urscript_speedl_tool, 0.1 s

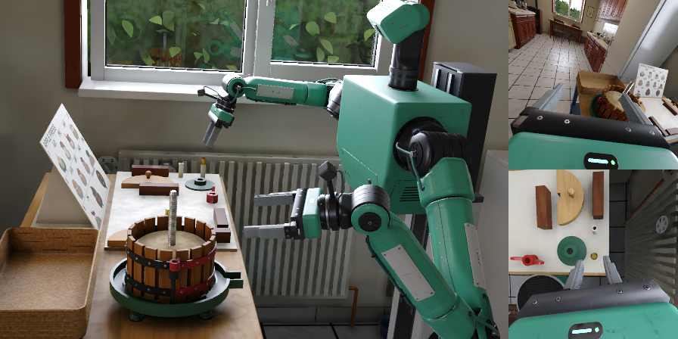R -107 662 2216, -36 93 -11, -29 0 96, 38. L 39 488 1177, -96 20 17, 15 -13 98, 110. Base. Camera 801, 2 32 95, 100 -7 0

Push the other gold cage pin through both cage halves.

speedl(in_tool([-0.011, -0.002, 0.082, 0.00, 0.00, 0.00]), a=5) # right
rq_move(166) # right
speedl(in_tool([0.000, 0.000, 0.000, 0.00, 0.00, 0.00]), a=5) # left
rq_move(0) # left
set_base([0.000, 0.000, 0.00])
